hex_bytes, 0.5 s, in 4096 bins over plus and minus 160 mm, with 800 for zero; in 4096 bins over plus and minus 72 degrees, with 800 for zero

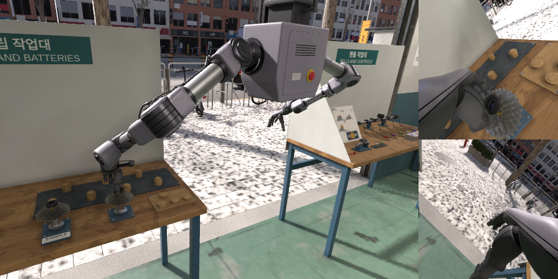R 457 464 1616, 0 100 0, -62 0 79, 96, tips 15 -12 123, 26 105 124, 5 106 125, -16 106 122, -40 102 103. L -363 550 931, 0 100 -1, 27 -1 -96, 42, tips 16 -18 124, 23 -75 125, 5 -76 126, -11 -40 66, -27 -38 59. Base. Camera 666, 1 33 94, 100 -3 0

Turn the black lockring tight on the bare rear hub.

8008008008008008000008008008008008008008008008008008008008008008008047F77F48028084528F6800800800800800800800800800800800800800800800800800800
